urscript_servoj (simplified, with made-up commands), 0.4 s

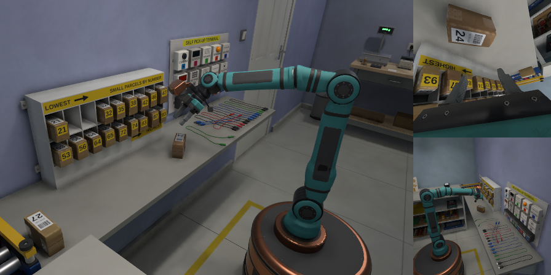R joints 7 -4 107 39 51 -64, 727 24 184, 53 42 -74, -62 78 0, 67. Base. Camera 387 1201 728, 15 -88 -46, -97 -21 9
servoj([0.1265, -0.0649, 1.8747, 0.6783, 0.8817, -1.1179])
rq_move(100)
set_base([0.000, 0.000, 0.0000])

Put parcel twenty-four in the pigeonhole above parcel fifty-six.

servoj([0.2074, 0.0224, 1.8248, 0.7943, 1.1323, -1.5107])
set_base([0.000, 0.000, 0.0001])
